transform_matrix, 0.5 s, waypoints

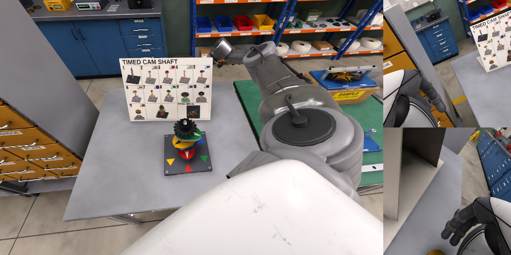R 699 -551 44, 0 1 -100, 67 74 0, 53, tips 13 16 134, 25 86 135, 7 85 135, -11 43 72. L 460 333 368, -11 -20 -97, -89 46 0, 34, tips 14 -16 125, 16 -86 126, 7 -47 80, -11 -44 71. Base. Head -37 53. Camera 113 -45 615, 47 -36 -80, -61 -79 0
right matrix: -0.740 0.673 -0.004 0.699 0.673 0.740 0.006 -0.551 0.007 0.002 -1.000 0.044; gripper: 0.053; thumb: 0.013 0.016 0.134; index: 0.025 0.086 0.135; middle: 0.007 0.085 0.135; ring: -0.011 0.043 0.072
left matrix: -0.448 -0.888 -0.108 0.460 -0.865 0.460 -0.200 0.333 0.227 0.004 -0.974 0.368; gripper: 0.034; thumb: 0.014 -0.016 0.125; index: 0.016 -0.086 0.126; middle: 0.007 -0.047 0.080; ring: -0.011 -0.044 0.071
base: 0.000 0.000 0.000
head: -0.653 0.926

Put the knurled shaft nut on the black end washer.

right matrix: -0.739 0.673 -0.002 0.700 0.673 0.739 0.004 -0.553 0.004 0.002 -1.000 0.019
left thumb: 0.013 -0.017 0.125; index: 0.016 -0.086 0.127
